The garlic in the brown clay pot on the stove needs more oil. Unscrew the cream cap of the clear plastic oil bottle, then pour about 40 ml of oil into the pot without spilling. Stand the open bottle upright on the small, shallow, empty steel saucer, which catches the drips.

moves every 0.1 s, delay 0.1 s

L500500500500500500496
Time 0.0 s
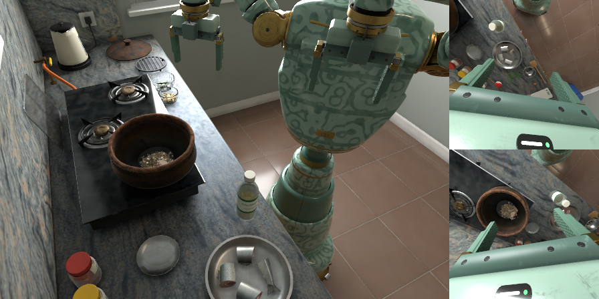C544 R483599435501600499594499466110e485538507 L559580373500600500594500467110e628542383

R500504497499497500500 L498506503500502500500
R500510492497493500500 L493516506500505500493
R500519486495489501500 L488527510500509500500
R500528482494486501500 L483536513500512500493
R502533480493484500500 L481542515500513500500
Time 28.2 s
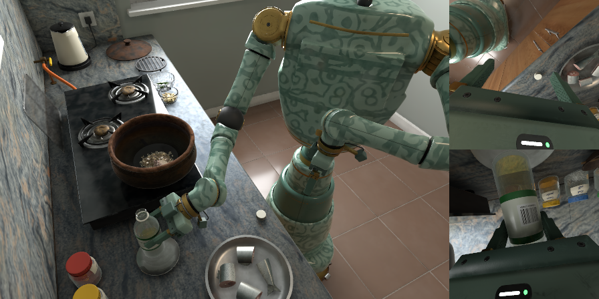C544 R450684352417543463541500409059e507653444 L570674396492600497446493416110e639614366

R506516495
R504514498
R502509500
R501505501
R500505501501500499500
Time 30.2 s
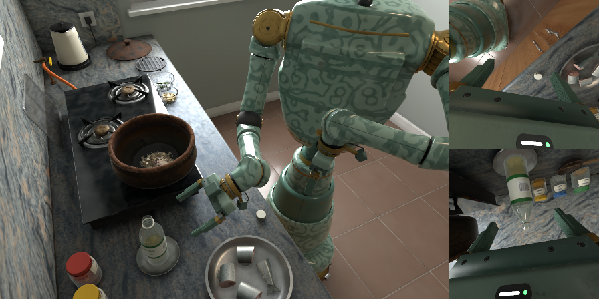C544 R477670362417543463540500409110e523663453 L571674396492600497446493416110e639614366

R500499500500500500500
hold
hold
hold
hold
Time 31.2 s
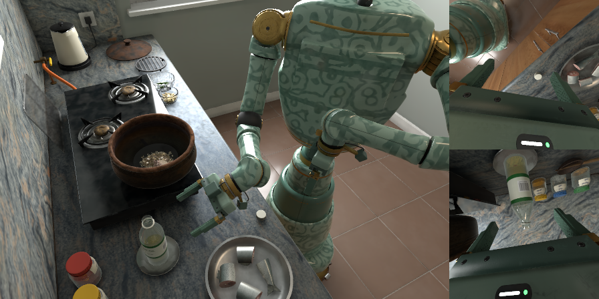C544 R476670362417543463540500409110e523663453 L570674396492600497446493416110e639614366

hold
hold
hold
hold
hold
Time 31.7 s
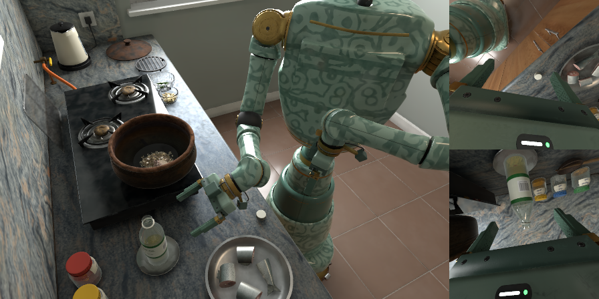C544 R476670362417543463540500409110e523663453 L570674396492600497446493416110e639614366

done
